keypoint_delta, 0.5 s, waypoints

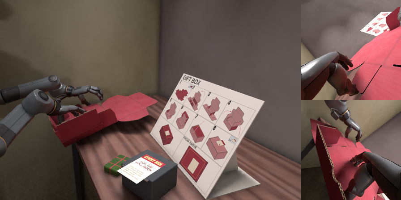R -333 407 905, 30 94 16, 38 -27 88, 96, tips 18 -15 120, 29 106 123, 6 103 125, -18 107 121. L -293 368 1152, 69 71 15, -72 69 4, 58, tips 16 -9 123, 27 -83 125, 6 -84 125, -16 -84 121. Base. Camera 429, 0 29 96, 100 -2 0

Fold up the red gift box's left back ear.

R505513500503499507499500496t500507502i500501500m500506500r500500500 L499464481496502489492516463t503498501i500501500m500500500r500500500 B500500500
